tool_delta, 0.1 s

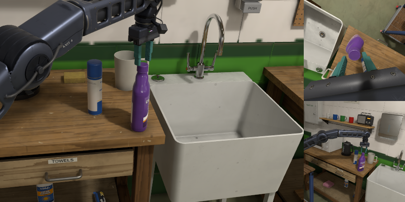R 3 475 1122, 0 100 0, -60 0 -80, 47. Camera 743, 3 49 87, 100 -7 0

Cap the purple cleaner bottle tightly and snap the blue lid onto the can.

R500500500500500500473
